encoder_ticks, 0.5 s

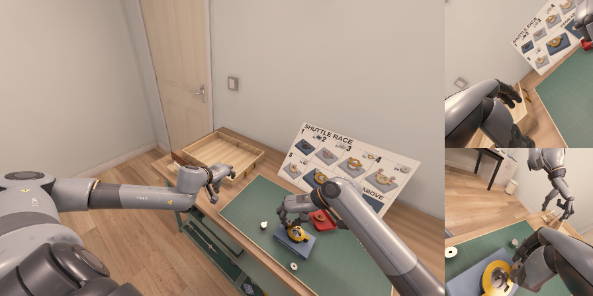R joints 43 26 -40 90 77 -80 -49, 542 7 876, -1 0 -100, -17 98 0, 12, tips 17 32 123, 25 60 124, 6 61 124, -13 40 62. L joints 9 83 -41 125 3 -36 73, 550 280 925, 34 4 -94, -92 21 -33, 69, tips 16 -4 124, 27 -89 125, 6 -89 125, -13 -40 67. Torso joints 668. Camera 126 44 1440, 71 41 -57, 50 -87 0
2537,2347,1592,3071,2922,1141,1486,12,17,32,123,25,60,124,6,61,124,-13,40,62,2151,2994,1584,3469,2079,1633,2881,69,16,-4,124,27,-89,125,6,-89,125,-13,-40,67,668

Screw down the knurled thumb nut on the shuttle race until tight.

2435,2367,1582,3215,2678,1249,1869,0,18,40,121,24,55,123,6,57,123,-13,41,58,2152,2994,1583,3468,2079,1633,2881,69,16,-4,124,28,-90,125,6,-89,125,-13,-41,66,668
